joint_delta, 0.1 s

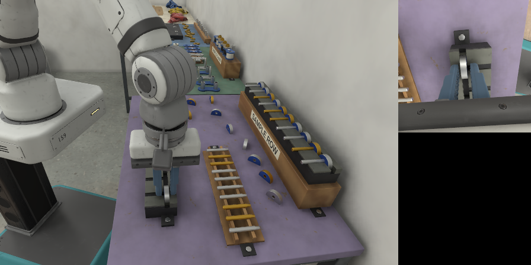R joints 22 29 107 0 44 -135, 535 -190 51, 0 0 -100, -92 -40 0, 16. Torso joints 433. Camera 653 -493 404, -17 81 -57, 97 25 7

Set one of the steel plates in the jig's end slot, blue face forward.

R501503496506506495509
